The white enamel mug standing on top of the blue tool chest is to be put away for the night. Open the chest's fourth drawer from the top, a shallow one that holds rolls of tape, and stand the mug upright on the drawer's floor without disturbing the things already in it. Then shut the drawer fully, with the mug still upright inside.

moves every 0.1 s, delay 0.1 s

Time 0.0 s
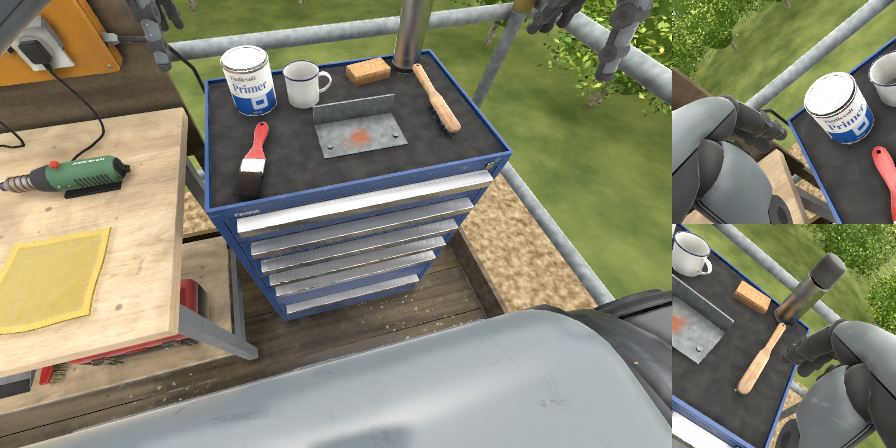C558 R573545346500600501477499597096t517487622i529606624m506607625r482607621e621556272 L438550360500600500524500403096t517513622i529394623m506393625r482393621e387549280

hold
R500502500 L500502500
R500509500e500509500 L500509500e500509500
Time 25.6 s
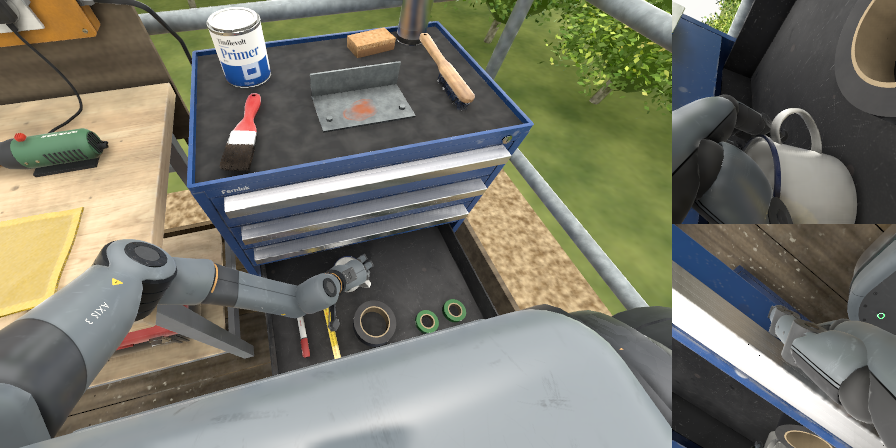C558 R565683266476493597498600507000t566595579i527574601m506577607r485571602e603580209 L508696327488591539410507458096t517513622i529397624m506393625r482393621e426593286

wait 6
L500499500
hold
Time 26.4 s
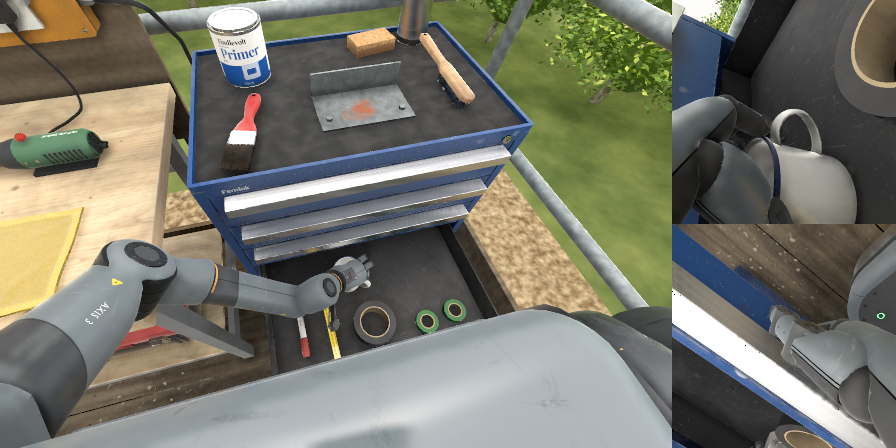C558 R565683266476493597498600507000t566595579i527574601m506577607r485571602e603580209 L508696327488591539410507458096t517513622i529398625m506393625r482393621e426593286

L500498500
L500493497
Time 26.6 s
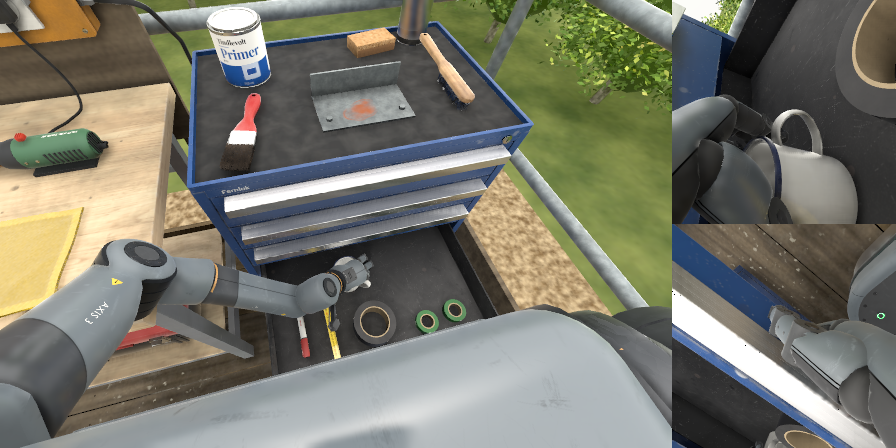C558 R565683266476493597498600506000t566595579i527574601m506577607r485571602e603580209 L508696327488591539410507458096t517513622i529398625m506393625r482393621e426593286

L501486494
L502479492
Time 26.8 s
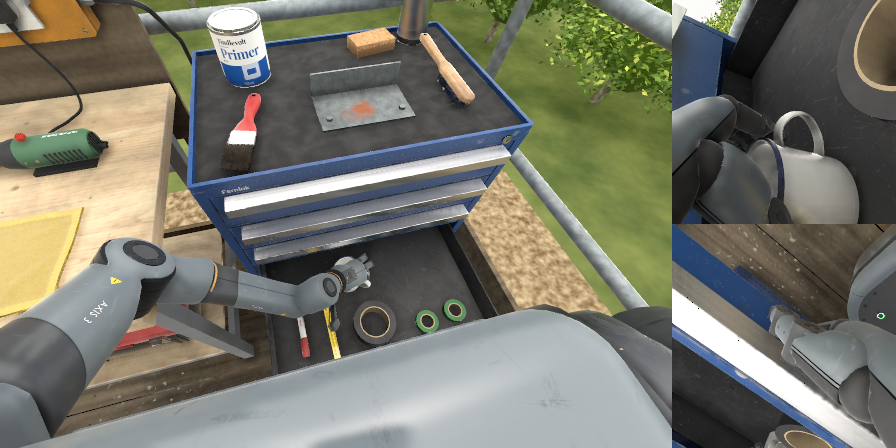C558 R565683266476493597498600506000t566595579i527574601m506577607r485571602e603580209 L508694327489591539410507458096t517513622i529398625m506393625r482393621e426592287

L503475491e494482511
L506473489500501500500e497480512
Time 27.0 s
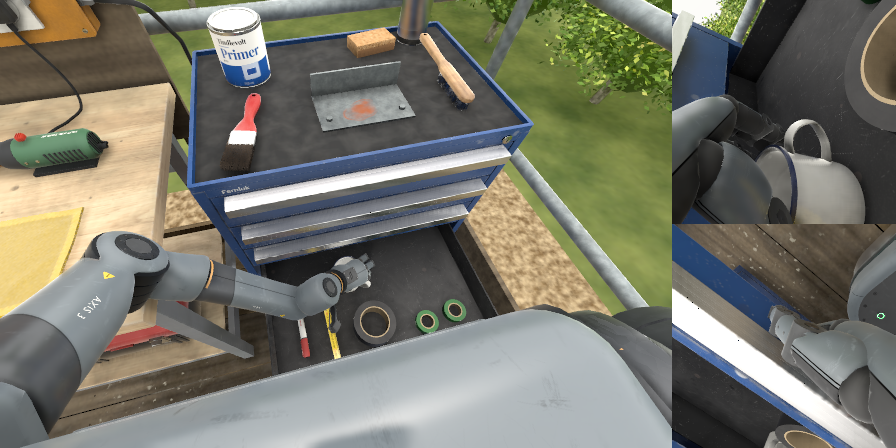C558 R565683266476493597498600507000t566595579i527574601m506577607r485571602e603580209 L509690325488591539410507458096t517513622i529398625m506393625r482393621e424590288

L510470487499502501500
L507465483498505503500
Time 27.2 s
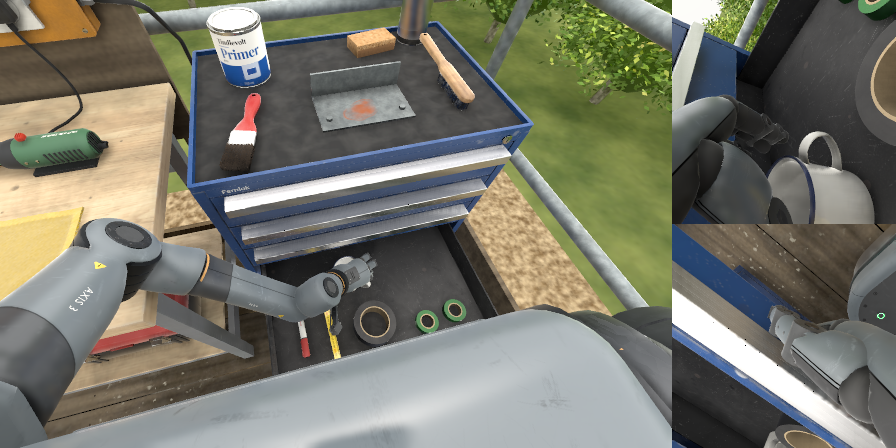C558 R565683266476493597498600507000t566595579i527574601m506577607r485571602e603581209 L510684322489591539409507458096t517513622i529398625m506393625r482393621e423585291

L498461478497509504500e491462516
L488465479497510504500e487460513
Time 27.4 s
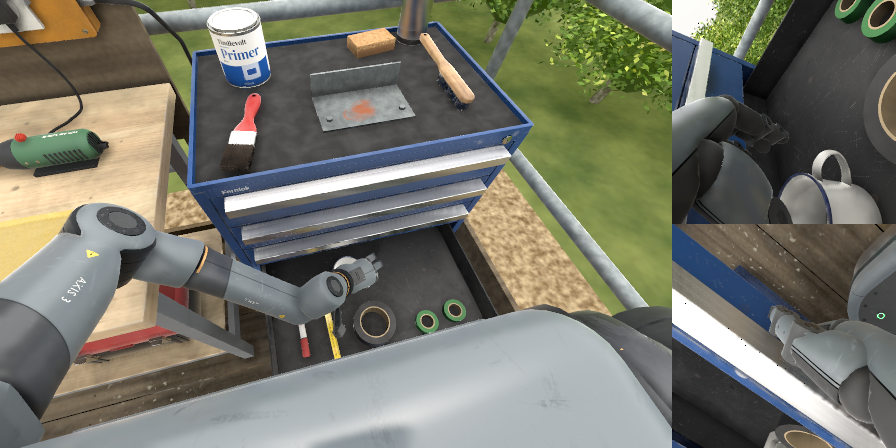C558 R565684266476493597498600507000t566595579i527574601m506577607r485571602e603581209 L511677319488592538408504461096t517513622i529398625m506393625r482393621e423580294

L482475483497510504500e486465508
L486487490498506503500e490477504
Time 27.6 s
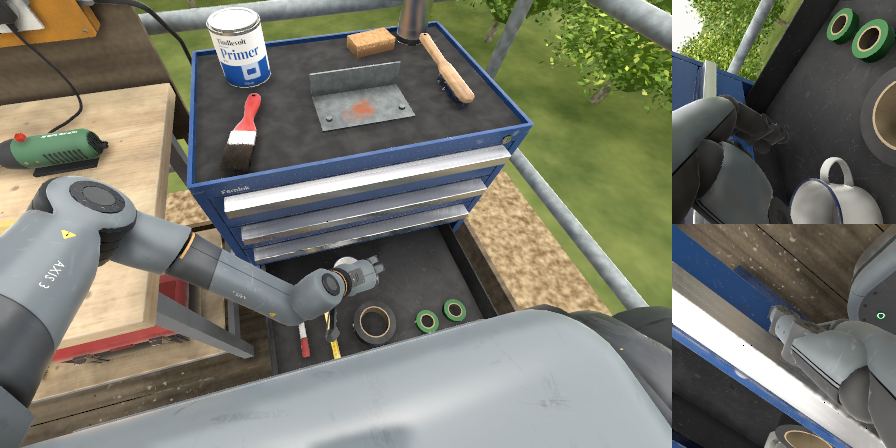C558 R565683266476493597498600507000t566595579i527574601m506577607r485571602e603581209 L509669314488592537405501468096t517513622i529398625m506393625r482393621e420571297

L493495496499502501500
hold
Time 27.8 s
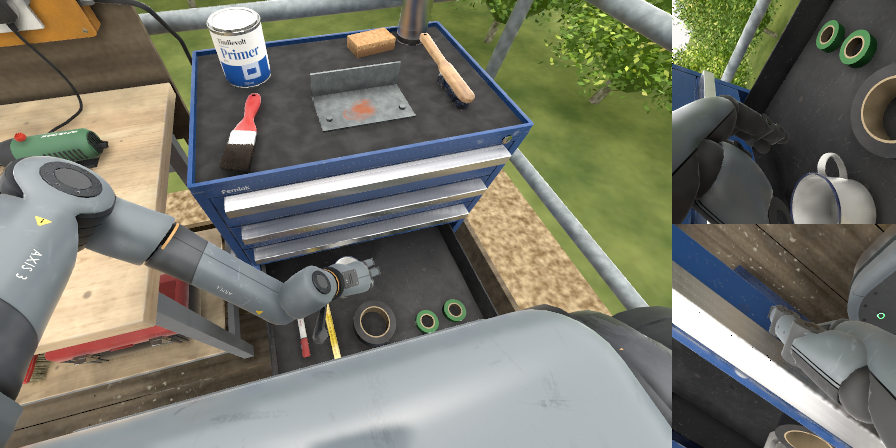C558 R565683266476493597498600507000t566595579i527574601m506577607r485571602e603580209 L506666311488592537404498474096t517513622i529398625m506393625r482393621e418566298

hold
hold
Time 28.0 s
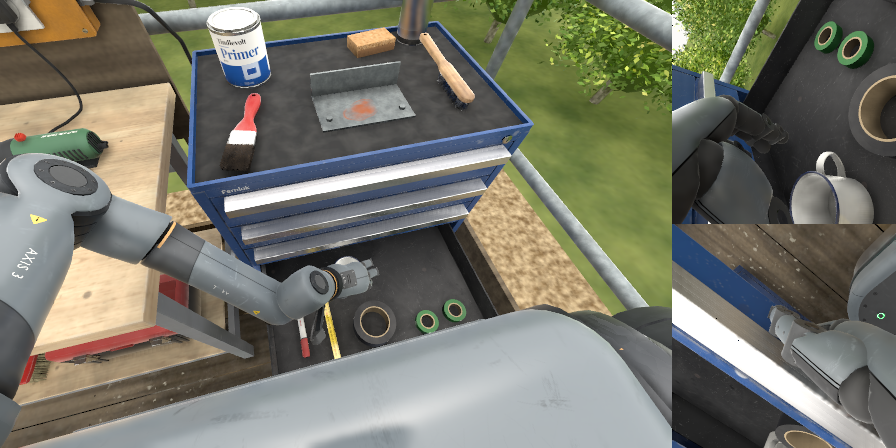C558 R565683266476493597498600507000t566595579i527574601m506577607r485571602e603580209 L505665311488592536404498474096t517513622i529398625m506393625r482393621e417565298

R498500507
R496500515
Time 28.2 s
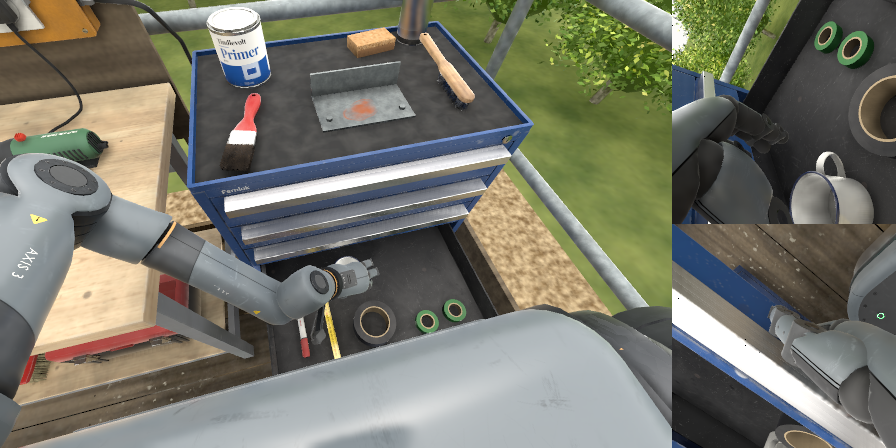C558 R565683266476493597498600506000t566595579i527574601m506577607r485571602e603580209 L505665311488592536404498474096t517513622i529398625m506393625r482393621e417565298

R494499526
R492499535t499501500
